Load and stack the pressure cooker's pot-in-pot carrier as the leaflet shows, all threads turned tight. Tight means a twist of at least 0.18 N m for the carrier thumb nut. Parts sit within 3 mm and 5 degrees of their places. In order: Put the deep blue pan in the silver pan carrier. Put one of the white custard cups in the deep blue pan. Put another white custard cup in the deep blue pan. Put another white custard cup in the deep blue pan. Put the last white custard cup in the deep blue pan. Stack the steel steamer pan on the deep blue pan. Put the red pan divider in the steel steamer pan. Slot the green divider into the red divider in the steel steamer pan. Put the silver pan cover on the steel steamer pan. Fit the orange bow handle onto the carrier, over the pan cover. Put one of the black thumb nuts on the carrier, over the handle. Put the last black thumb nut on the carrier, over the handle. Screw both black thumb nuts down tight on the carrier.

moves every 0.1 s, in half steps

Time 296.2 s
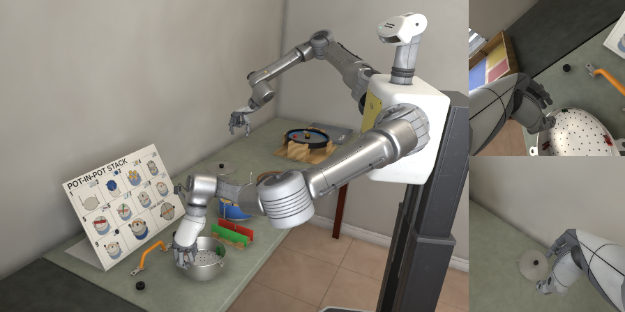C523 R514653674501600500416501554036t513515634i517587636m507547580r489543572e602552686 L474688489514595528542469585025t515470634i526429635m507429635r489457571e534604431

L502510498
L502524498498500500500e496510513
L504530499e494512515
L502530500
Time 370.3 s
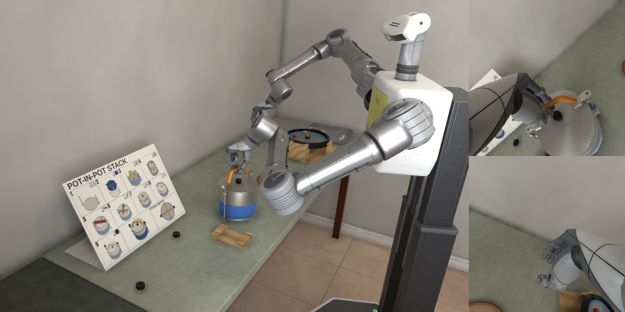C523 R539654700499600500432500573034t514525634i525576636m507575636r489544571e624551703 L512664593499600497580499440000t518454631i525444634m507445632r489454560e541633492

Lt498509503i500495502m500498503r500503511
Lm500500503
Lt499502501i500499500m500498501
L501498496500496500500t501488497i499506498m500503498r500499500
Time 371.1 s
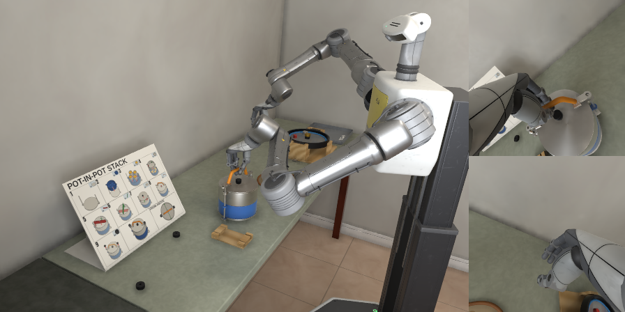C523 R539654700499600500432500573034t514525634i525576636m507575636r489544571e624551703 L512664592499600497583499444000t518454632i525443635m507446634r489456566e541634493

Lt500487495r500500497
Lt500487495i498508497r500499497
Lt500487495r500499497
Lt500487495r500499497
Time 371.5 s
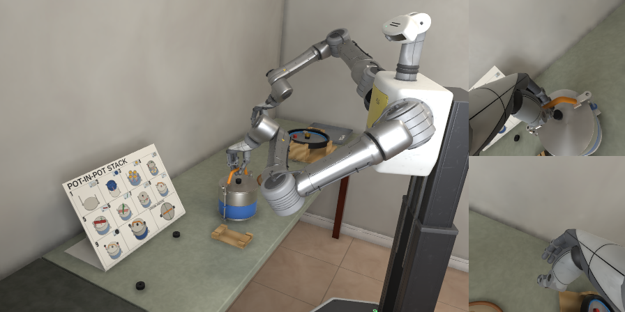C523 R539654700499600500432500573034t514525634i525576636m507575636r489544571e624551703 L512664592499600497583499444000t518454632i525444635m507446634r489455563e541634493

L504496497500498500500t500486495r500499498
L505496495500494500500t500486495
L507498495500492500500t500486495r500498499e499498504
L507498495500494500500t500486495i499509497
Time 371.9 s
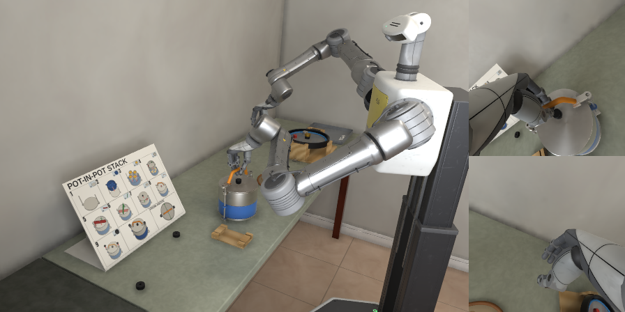C523 R539654700499600500432500573034t514525634i525576636m507575636r489544571e624551703 L513664592500600497585499448000t518454633i525443635m507446634r489454561e542634493

L505498495500494502500t500486494
L506498497500494500500t500486494m499507496
L506498497500496500500t500485494
Lt500485494i497509496
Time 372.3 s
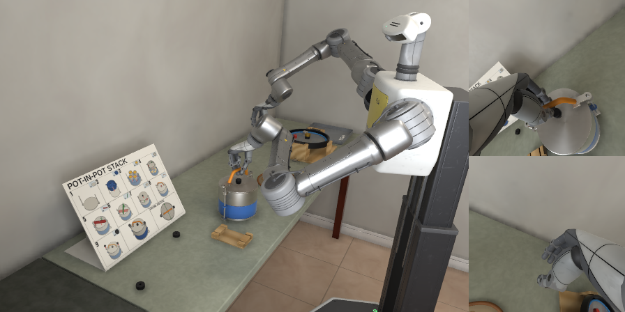C523 R539654700499600500432500573034t514525634i525576636m507575636r489544571e624551703 L514664592499600497587499451000t518454633i526444635m506447634r489453560e542634494

Lt500486494
Lt500486494
Lt500486494m500506497
L504498497500498500500t501485494
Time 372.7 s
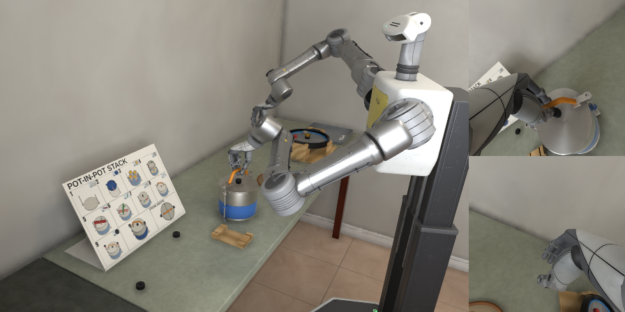C523 R539654700499600500432500573034t514525634i525576636m507575636r489544571e624551703 L514664592499600497587499451000t518454633i525444635m507447634r489453560e542634494

L506498497500494500500t501485494m499506497
L508498497500494500500t501485494
L506496497500494500500t501485494
Lt501485494
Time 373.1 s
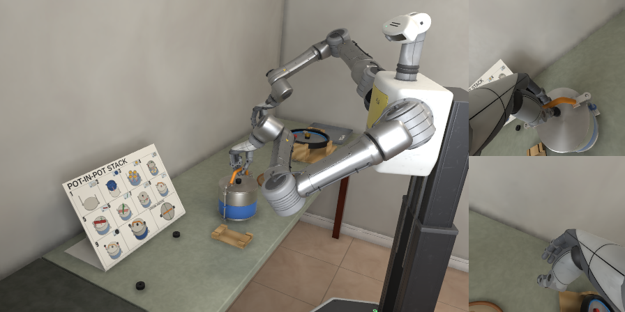C523 R539654700499600500432500573034t514525634i525576636m507575636r489544571e624551703 L514664591500600497589499455000t518453633i525444635m506447633r489453560e542635495

L502498498t501485494
Lt501485494
Lt501485494
L500498498500500498500t501485494
L494498499496500484500t501485494i498510496
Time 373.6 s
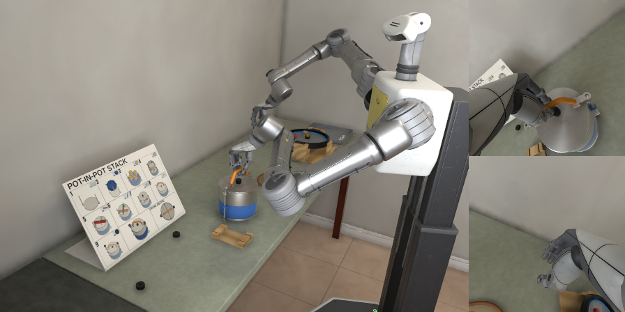C523 R539654700499600500432500573034t514525634i525576636m507575636r489544571e624551703 L514664591500600497589498455000t518453633i525444635m506447633r489453560e542635495

L490500501495502474500t501485494
L492504501496502482500t501485494
L498510498t501485494
L501512496t501485494
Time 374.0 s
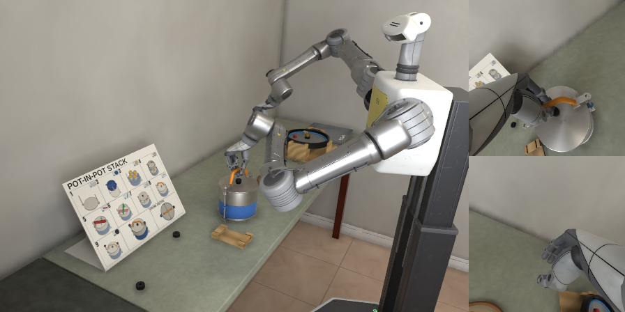C523 R539654700499600500432500573034t514525634i525576636m507575636r489544571e624551703 L513666592513599493588486454000t518453633i525444635m506448633r489453560e541633497

L504512497t501486494
Lt501486494i498509496
L502502498t501486494
Lt501486494
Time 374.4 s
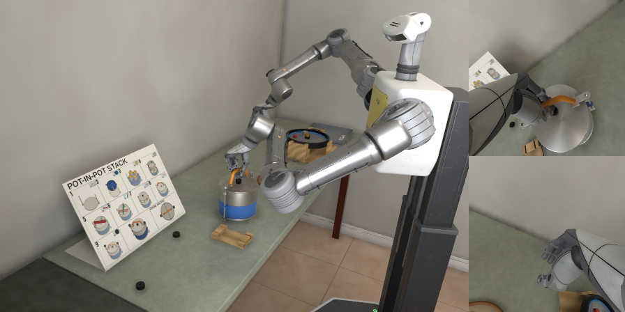C523 R539654700499600500432500573034t514525634i525576636m507575636r489544571e624551703 L513667592512599493588486454000t518452632i526444635m506448633r489453560e542634497

Lt501486494
Lt501486494
Lt501486494
Lt501488495i497507497m500503498
Lt499498498i499500499m501495500r500502504
Lt498513501i501490500m501484502r500501505
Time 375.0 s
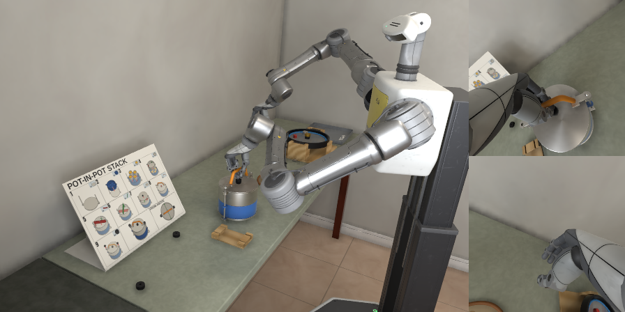C523 R539654700499600500432500573034t514525634i525576636m507575636r489544571e624551703 L513667592512599493588486454000t518453632i526442635m506445633r489454563e542634497

Lt497519502i501487501m500486502r500503508
Lt497518502i501487501m500485502r500501506
Lt498509501i499492501r500501505
Li499496500
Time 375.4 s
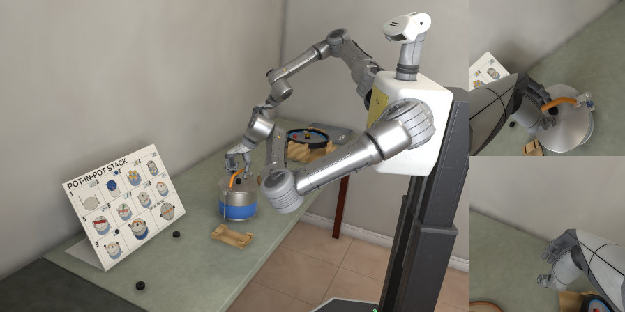C523 R539654700499600500432500573034t514525634i525576636m507575636r489544571e624551703 L513667592512599493588486454027t515471634i526428636m507428635r489456570e542634497

Lr500501502
hold
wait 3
L502490500503504504500
L500482500505510509500
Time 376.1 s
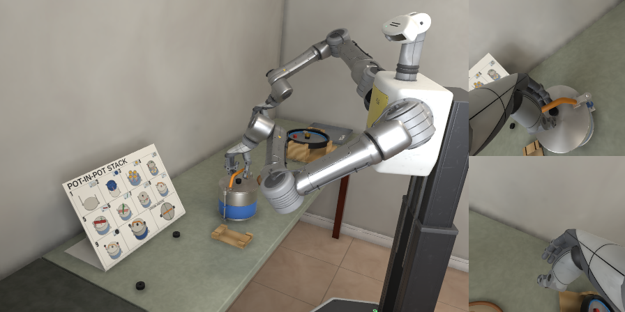C523 R539654700499600500432500573034t514525634i525576636m507575636r489544571e624551703 L513666592510599494587488452028t515472634i526427636m507427635r489457571e542634497

L500478500508512511500
L500478502508512511500
L500478502508512511500
L500480502507510509500
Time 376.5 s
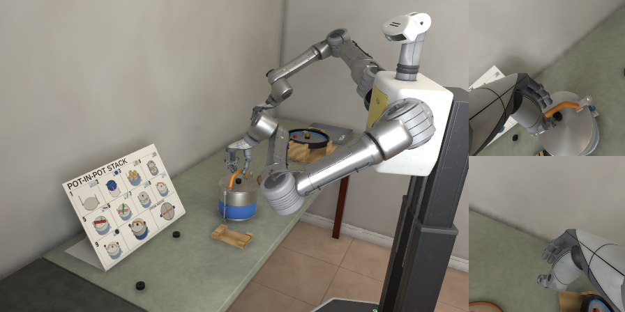C523 R539654700499600500432500573034t514525634i525576636m507575636r489544571e624551703 L512662593501600499583498444028t515472634i526427636m507427635r489457571e541633493

L500488500505506505500
hold
hold
L499480494t500501500i500499500m500499500
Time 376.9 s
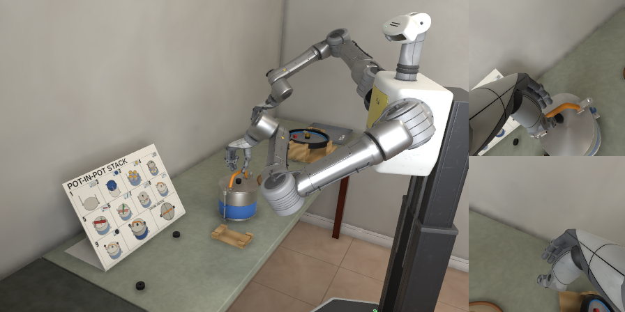C523 R539654700499600500432500573034t514525634i525576636m507575636r489544571e624551703 L512661593500600500582500443028t515472634i526427636m507427635r489457572e541633492

L494464485t499504500i500496500m500496500
L476472455500496500500
L458490425500492500500
L448506410500490500500t500501500e505492429
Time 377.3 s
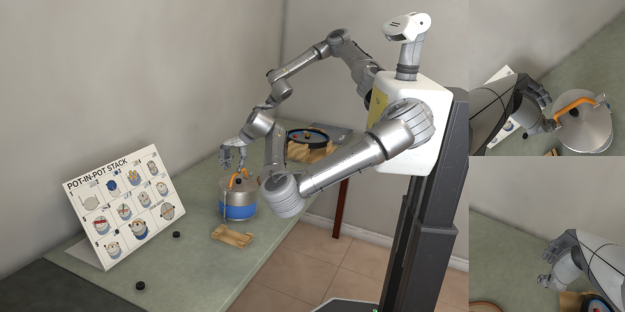C523 R539654700499600500432500573034t514525634i525576636m507575636r489544571e624551703 L505657582500600500584500446036t514475634i526423636m507423635r489457572e540631485

L445514406500488500500
L445518406500488500500
L447522408500490500500
L448520410500490500500
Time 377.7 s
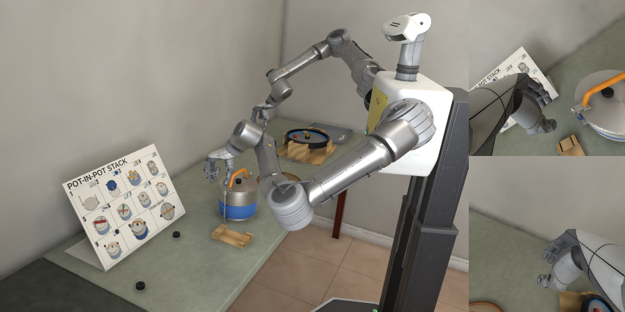C523 R539654700499600500432500573034t514525634i525576636m507575636r489544571e624552703 L493661563500600501588500453036t514475634i526423636m507423635r489457572e543630470

L448522410500488500500
L445522408500488502500e517490447
L445522408498490502500
L447520408500490500500
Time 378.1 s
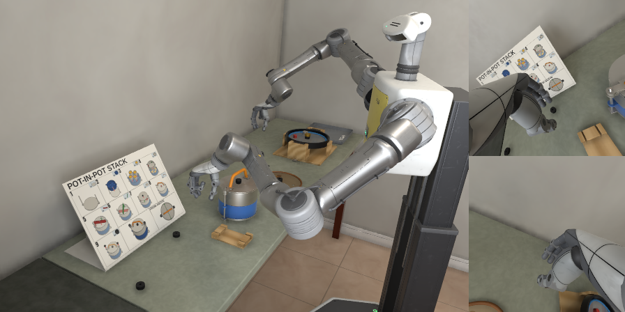C523 R539654700499600500432500573034t514525634i525576636m507575636r489544571e624551703 L481666543500600500592500460036t514475634i526423636m507423635r489457572e548629457

L448522410500490500500
L445522408500490502500
L447520408500488502500
L448522410500488500500
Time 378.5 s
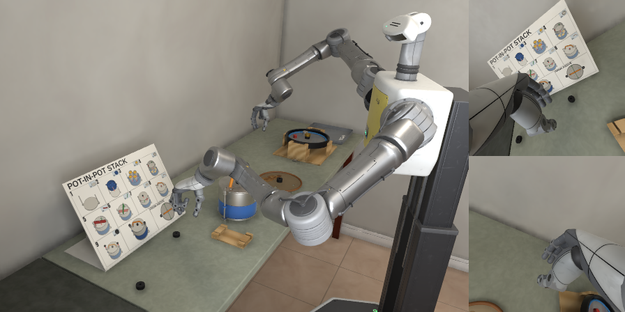C523 R539654700499600500432500573034t514525634i525576636m507575636r489544571e624551703 L469671524500600500595500468036t514475634i526423636m507423635r489457572e551627449

L446520410500490500500
L447522408498490502500e502486484
L447522408498488502500
L448522410500488502500
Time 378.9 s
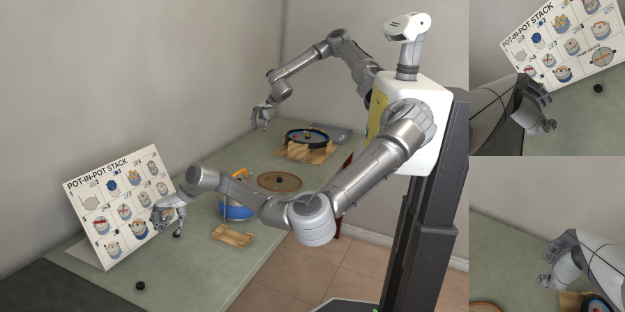C523 R539654700499600500432500573034t514525634i525576636m507575636r489544571e624551703 L456676505500600500597500475036t514475634i526423636m507423635r489457572e552625445

L448522410500490502500
L448526410500490502500
L448532414500490502500
L453544420498490500500
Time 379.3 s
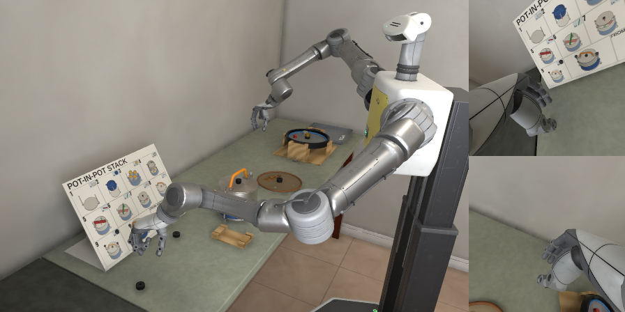C523 R539654700499600500432499573034t514525634i525576636m507575636r489544571e624551703 L444683486500600501598500482036t514475634i526423636m507423635r489457572e551623446

L458552431498492500500
L474554453498494502500
L489546477
L499528494
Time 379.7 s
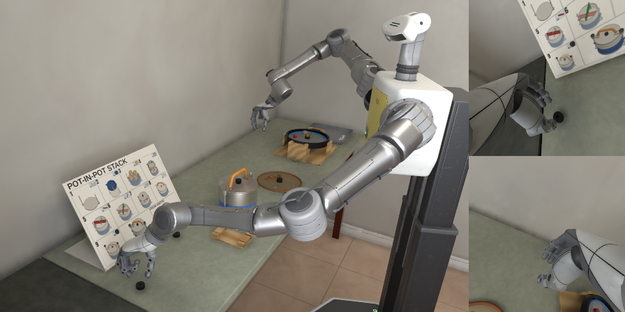C523 R539654700499600500432500573034t514525634i525576636m507575636r489544571e624551703 L439694477500600500599500486036t514475634i526423636m507423635r489457572e549626452

L502508500
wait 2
L502498500
hold
L502498500
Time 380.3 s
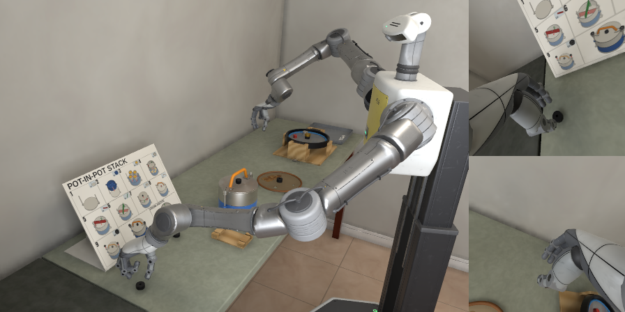C523 R539654700499600500432500573034t514525634i525576636m507575636r489544571e624551703 L439695477500600500599500486036t514475634i526423636m507423635r489457572e549626453

L502498502
hold
hold
hold
L502512498502500500500
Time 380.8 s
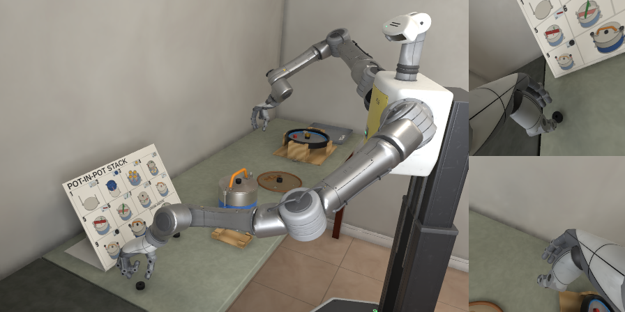C523 R539654700499600500432500573034t514525634i525576636m507575636r489544571e624551703 L439695477500600500599500486036t514475634i526423636m507423635r489457572e549626453

L504528497
L504536497
L504536497500498500500
L504528499
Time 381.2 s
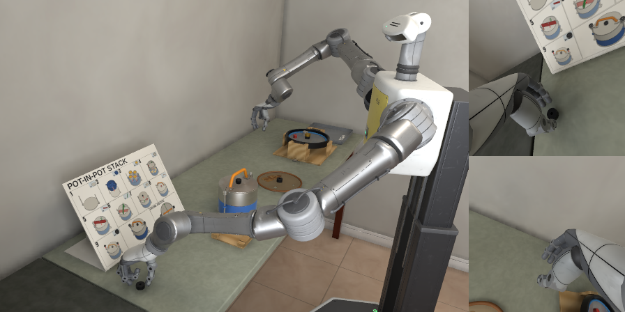C523 R539654700499600500432500573034t514525634i525576636m507575636r489544571e624551703 L439702477500600500599500486036t514475634i526423636m507423635r489457572e548629457

L504518499
L504508499
hold
L502500498
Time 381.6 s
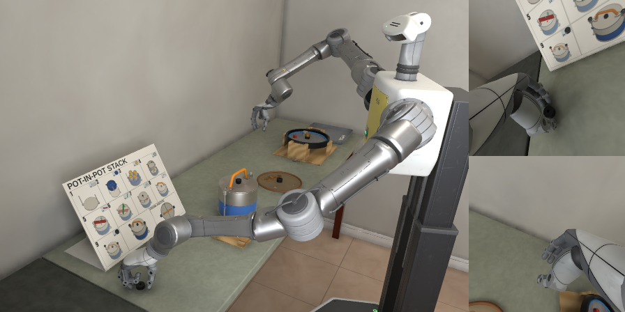C523 R539654700499600500432500573034t514525634i525576636m507575636r489544571e624551703 L439705477500600500599500487036t514475634i526423636m507423635r489457572e548630458

Lt501496500i500504500m500504500
Lt501492500i500508500m500507500
Lt502490500i500511500m500510500
Lt502490500i500506500m500510500
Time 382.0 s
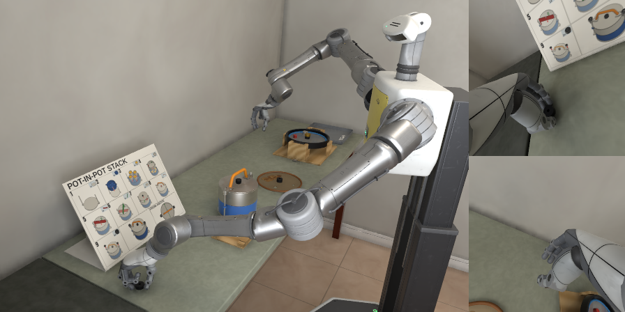C523 R539654700499600500432500573034t514525634i525576636m507575636r489544571e624551703 L439705477500600500599500487023t515469634i526430636m507430636r489457572e548630459

Lt501496500i500506500m500505500
Lt500497499i500504499m500501499
Lt501492497i499506498m500503498r500499498
Lt501486495i498507497m500506497r500500497
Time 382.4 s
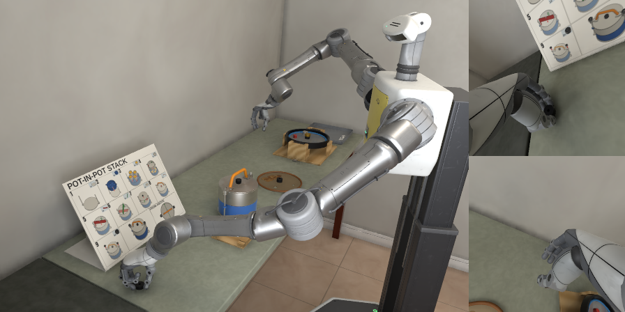C523 R539654700499600500432500573034t514525634i525576636m507575636r489544571e624551703 L439705477500600500599500487019t515468635i526433636m507433635r489457571e548630459

Lt501484495r500500497
Lt501485496i499508498m500507498r500500497
Lt501486496i499509498m500507497r500500497
Lt501486496r500500497
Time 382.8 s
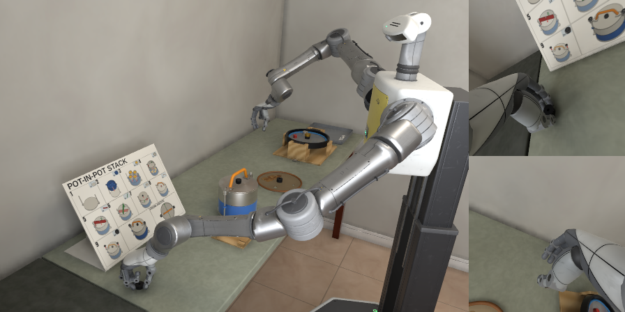C523 R539654700499600500432500573034t514525634i525576636m507575636r489544571e624551703 L439705477500600500599500487018t516467634i526433636m507433636r489456567e548630459

L504500499t501486496r500499497
Lt501486496r500499497
Lt501486496r500499497
L504490499t501485496r500499497
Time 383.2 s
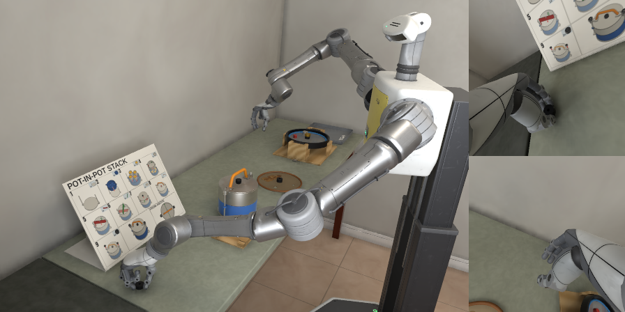C523 R539654700499600500432500573034t514525634i525576636m507575636r489544571e624551703 L439705477500600500599500487018t516467634i526433636m507433635r489455563e548630458

L504474499t501485496e496486488
L507452507t501486496r500499498e501480476
L517432522t501485496r500499499e508480467
L530426542t501485496r500499499e512486466
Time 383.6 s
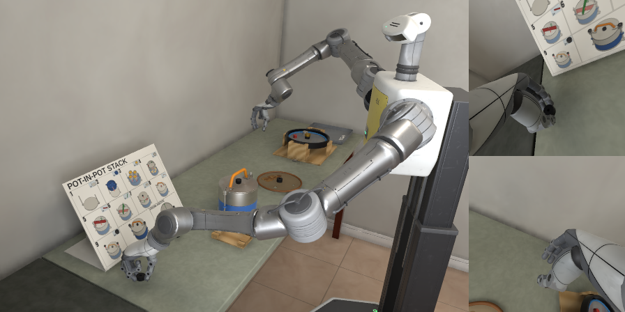C523 R539654700499600500432500573034t514525634i525576636m507575636r489544571e624551703 L441696480500600500599500487018t516467634i526433636m507434635r489454560e550627452

L543432563500498500500t502485496e513494474
L551446576500496500500e510502485
L552452584
L554460586502498498500
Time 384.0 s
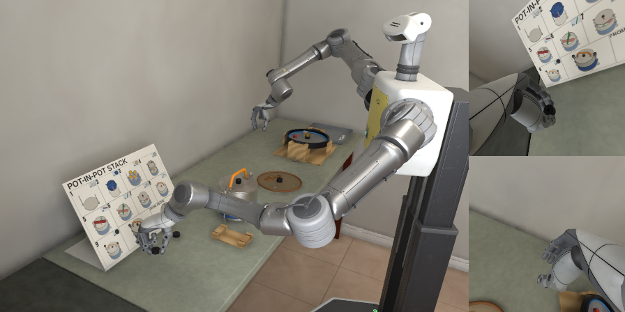C523 R539654700499600500432500573034t514525634i525576636m507575636r489544571e624552703 L450683495499600500599501489018t516467634i526433636m507434635r489454560e553627447

L556462587502496498500
L556464587
L556464587
L556464589502498498500
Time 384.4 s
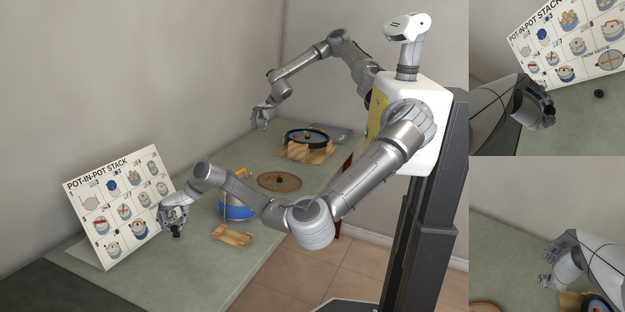C523 R539654700499600500432500573034t514525634i525576636m507575636r489544571e624552703 L462675513499600500600501491018t516467634i526433636m507434635r489454560e553630449

L556464587500496498500e483508537
L554466590e480506543
L554464588500498500500e478508549
L556466587502498498500e479508553
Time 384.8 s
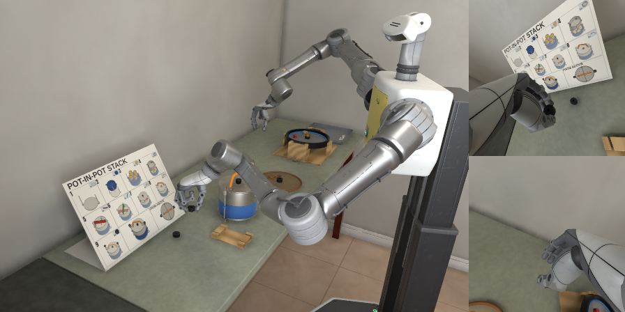C523 R539654700499600500432500573034t514525634i525576636m507575636r489544571e624551703 L474668532499600500600501493018t516467634i526433636m507434635r489454560e550632458

L556464587502496498500e478506559
L556464587e477506566
L556466585500498500500e477506570
L556468585500498500500e480504575
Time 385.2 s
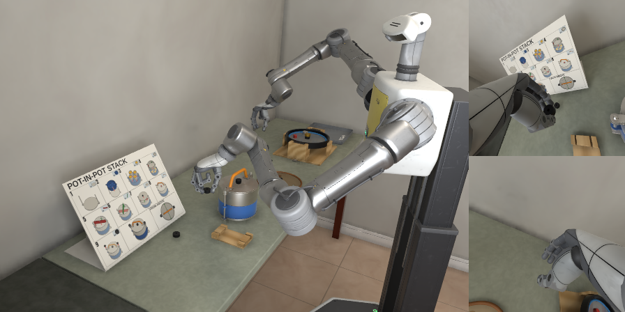C523 R539654700499600500432500573034t514525634i525576636m507575636r489544571e624552703 L486661551500600501600500496018t516467634i526433636m507434635r489454560e545634470

L556474587500498500500e483504581
L556486585500496498500e487506580
L553504580
L538518559
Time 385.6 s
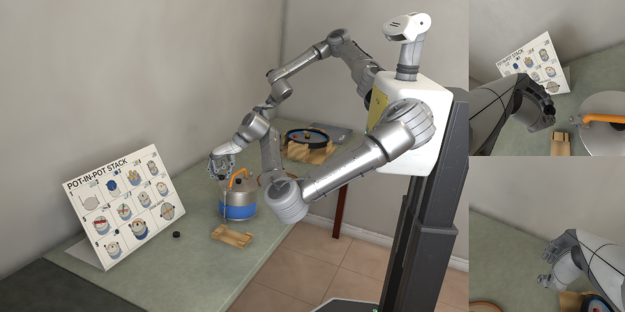C523 R539654700499600500432500573034t514525634i525576636m507575636r489544571e624552703 L497658570500600500600500498018t516467634i526433636m507434635r489454560e543636487

L522532529500500500500
L509530507
hold
hold
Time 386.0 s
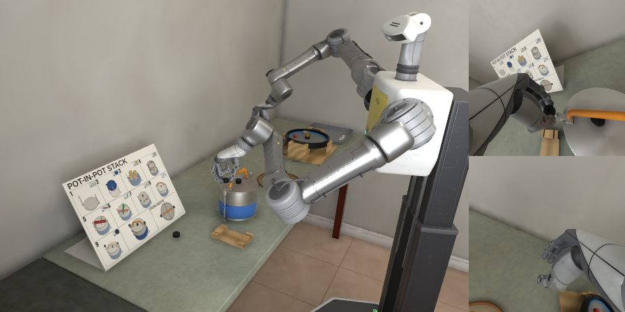C523 R539654700499600500432500573034t514525634i525576636m507575636r489544571e624551703 L500664574500600500600500498018t516467634i526433636m507434635r489454560e545639490

hold
hold
L502510498
L499520496
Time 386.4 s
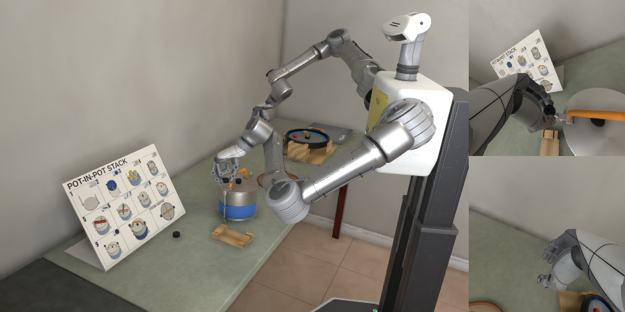C523 R539654700499600500432500573034t514525634i525576636m507575636r489544571e624551703 L500665574500600500600500498018t516467634i526433636m507434635r489454560e545639490

L499522496
L502518498
L504514497
L502510498
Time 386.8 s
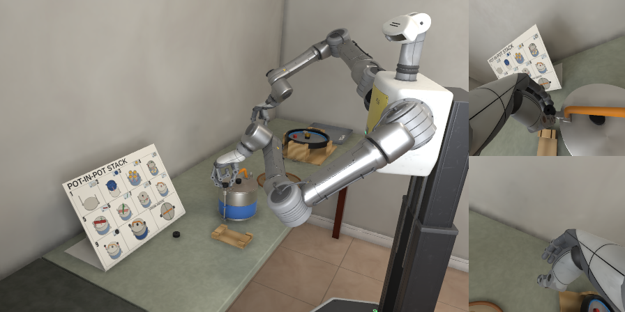C523 R539654700499600500432500573034t514525634i525576636m507575636r489544571e624551703 L500669574500600500600500498018t516467634i526433636m507434635r489454560e547641490

L502508498
L502508498
Lm499506498
hold
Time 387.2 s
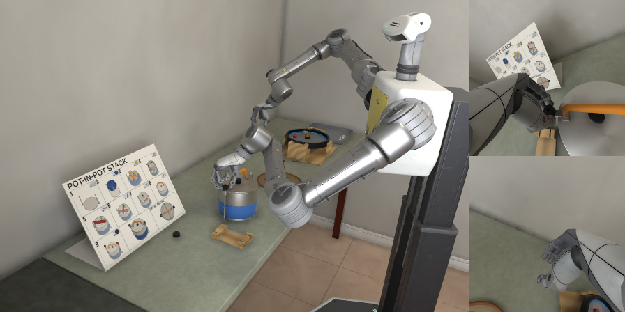C523 R539654700499600500432500573034t514525634i525576636m507575636r489544571e624551703 L500671574500600500600500498018t516467634i526434636m507434635r489454560e547642489

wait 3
Lt501492498i499504499m500502499
Lt500499500i500501500m500501500
Lt500501500i500499500m500499500
hold
Lt500500499i500499500m500499500
Lt500501500i500498500m500498500
Lt499504500i500495500m500495500r500500501
Lt499507500i500492500m500493500r500502505
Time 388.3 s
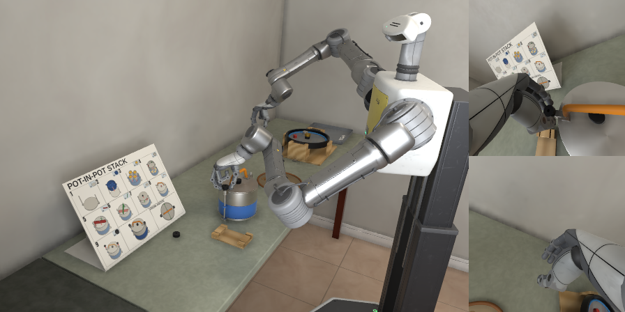C523 R539654700499600500432500573034t514525634i525576636m507575636r489544571e624551703 L500671574500600500600500498024t515471634i526430636m506431635r489454560e547642489

Lt499504500i499494500r500503507
Lt500501500r500503507
Lr500501506
Lt500499500r500500504
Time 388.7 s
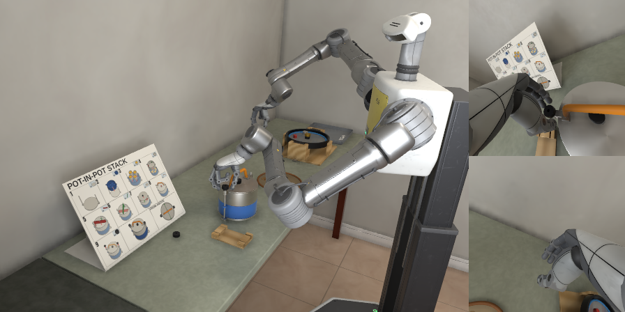C523 R539654700499600500432500573034t514525634i525576636m507575636r489544571e624551703 L500671574500600500600500498034t514475634i525424636m506425635r489457568e547642489

Lt500499500
Lr500500501
hold
hold
L502478498t500501500i500499500m500498500e490488501
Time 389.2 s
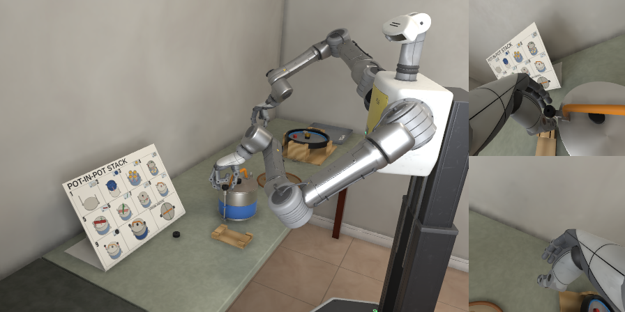C523 R539654700499600500432500573034t514525634i525576636m507575636r489544571e624551703 L500670574500600500600500498033t515474634i525424636m506425635r489457571e547642489

L497460494e484480500
L475460479502502500500e482474488
L450478460500504500500
L433510448500506500500
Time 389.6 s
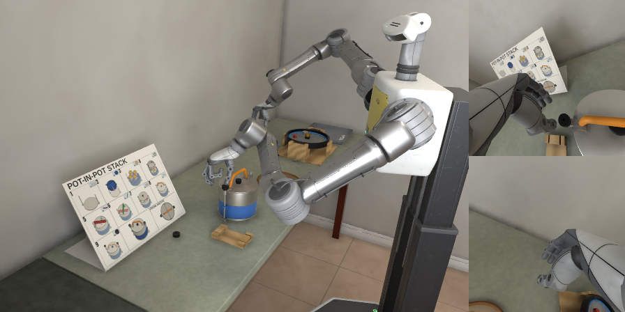C523 R539654700499600500432500573034t514525634i525576636m507575636r489544571e624551703 L492664569500600500600500496035t514475634i525423636m506423635r489457571e544637486

L426540445500506500500
L428556445502506502500
L430562447502506502500
L432564447500506502500
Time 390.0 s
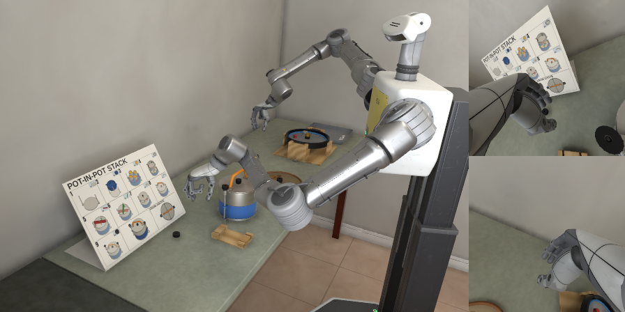C523 R539654700499600500432499573034t514525634i525576636m507575636r489544571e624551703 L476677558501600501600499492035t514475634i525423636m506423635r489457571e545636478

L433564448500504502500e502496486
L433566448500504502500
L433562448500506502500
L444554455
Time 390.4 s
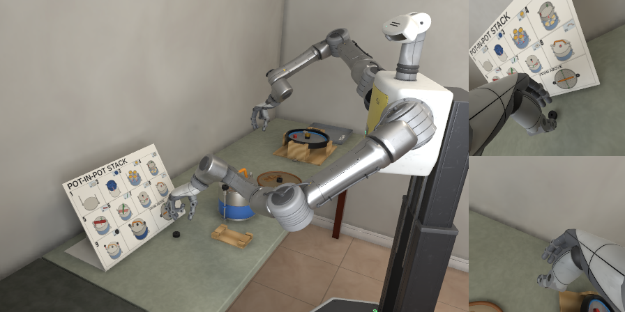C523 R539654700499600500432500573034t514525634i525576636m507575636r489544571e624551703 L461690548501600500599499488035t514475634i525423636m506423635r489457571e545635476

L459542465502502502500
L479524481
L495506493500502502500
hold
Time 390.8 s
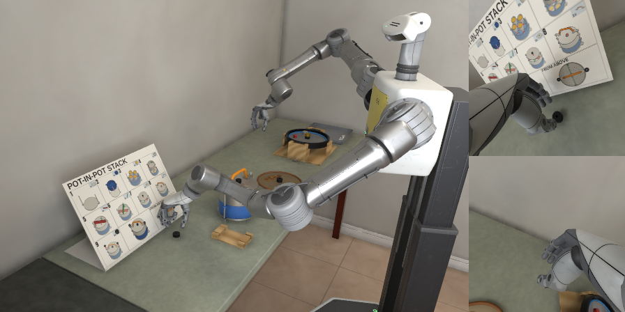C523 R539654700499600500432500573034t514525634i525576636m507575636r489544571e624551703 L457695544500600501599500486035t514475634i525423636m506423635r489457571e545636477

hold
L504514497
L504530497
L502538500498500502500
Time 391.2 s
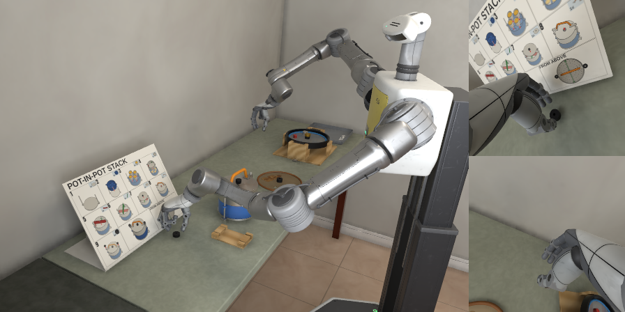C523 R539654700499600500432500573034t514525634i525576636m507575636r489544571e624551703 L457699544500600500599500486035t514475634i525423636m506423635r489457571e546637478

L502536500
L502528500
L504520497
L504510497
